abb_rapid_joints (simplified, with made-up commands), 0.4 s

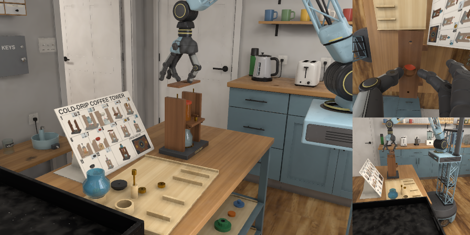R joints -21 24 -25 101 12 58 -5, 698 19 1144, 0 1 -100, 100 -5 0, 33, tips 0 -31 175, 30 95 176, 0 26 176, -30 95 176. Torso joints 549. Camera 105 1268 1358, 43 -86 -28, -89 -45 1
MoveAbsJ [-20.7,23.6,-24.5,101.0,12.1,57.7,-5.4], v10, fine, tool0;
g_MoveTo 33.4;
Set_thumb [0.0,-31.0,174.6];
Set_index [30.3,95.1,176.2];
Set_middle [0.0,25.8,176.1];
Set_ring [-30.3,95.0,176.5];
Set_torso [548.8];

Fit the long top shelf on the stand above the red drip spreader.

MoveAbsJ [-20.0,25.1,-25.9,102.4,13.5,55.2,-8.4], v100, fine, tool0;
g_MoveTo 18.9;
Set_thumb [0.0,-11.2,168.1];
Set_index [30.3,94.8,176.4];
Set_middle [0.0,-3.3,163.9];
Set_ring [-30.3,94.9,176.5];
Set_torso [547.9];
